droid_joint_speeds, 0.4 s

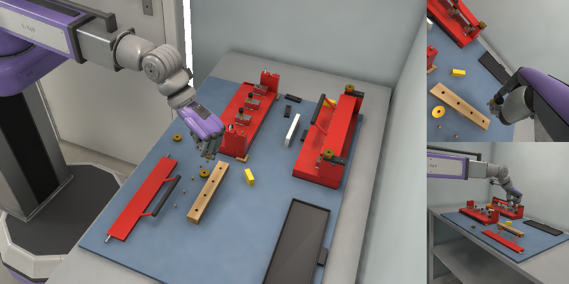R joints 5 90 81 -6 -52 -8, 722 -62 163, 0 -18 -98, 100 3 0, 0, tips 16 41 121, 16 63 122, 7 32 70, -8 29 64, -17 31 56. Torso joints 668. Base. Camera 1029 -627 820, -33 64 -69, 89 46 0

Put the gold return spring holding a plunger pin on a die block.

[-0.42, 0.03, -0.019, -0.30, -0.09, 0.48, 1.00, 0.000, 0.000, 0.000, 0.000, 0.000, 0.000, 0.000, 0.000, 0.000, 0.000, 0.000, 0.000, 0.000, 0.000, 0.000, 0.000, 0.000, 0.000, 0.000]
